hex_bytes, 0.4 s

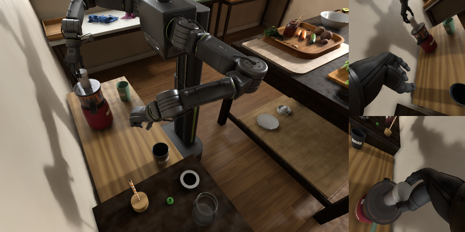R -456 527 786, -2 100 -1, 1 -1 -100, 50, tips 13 8 105, 19 70 106, 5 70 105, -9 36 47, -18 35 42. L -114 517 440, -13 99 6, 90 14 -41, 21, tips 12 -16 104, 17 -61 105, 4 -38 98, -8 -34 55, -18 -33 50. Base. Camera 887, 0 73 68, 100 0 0

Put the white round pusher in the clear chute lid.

7FB8087E38008008004B37FB72380E80B8918077FE892810800800800800800800800800800800800800BF9800800800800800800800800800800800800800800800800800800
